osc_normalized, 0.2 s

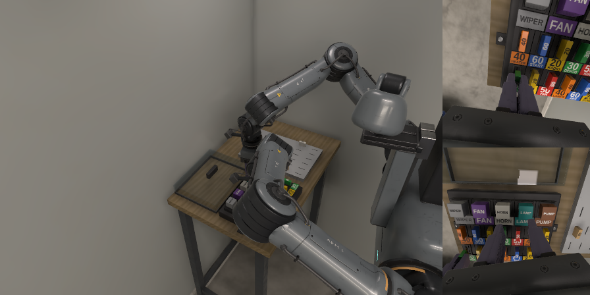R 500 -200 122, 0 0 -100, 0 -100 0, 39. L 422 -55 86, -1 0 -100, -22 -98 0, 8. Base. Camera 228 615 948, 33 -70 -64, -92 -38 -7

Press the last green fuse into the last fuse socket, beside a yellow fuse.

[0.000, 0.000, 0.000, 0.000, 0.000, 0.000, 0.17, 0.000, 0.000, -0.014, 0.000, 0.000, 0.000, 1.00, 0.000, 0.000, 0.000]
